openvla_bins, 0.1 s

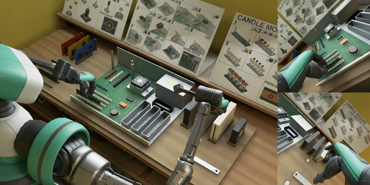R 238 87 1154, 1 74 68, 47 -60 65, 72, tips 15 -12 123, 16 106 124, 6 44 75, -10 40 66, -21 39 60. L -213 8 1396, -4 71 70, -61 53 -58, 0, tips 15 -40 124, 23 -55 125, 5 -54 126, -10 -43 56, -22 -42 51. Base. Camera 1026, 0 -74 -68

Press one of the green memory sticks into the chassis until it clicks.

128 128 128 128 128 128 192 128 128 128 128 128 128 128 128 128 128 128 128 128 128 128 127 128 128 130 134 132 0 128 128 128 128 128 128 128 128 128 128 128 128 128 128 128 128 128 128
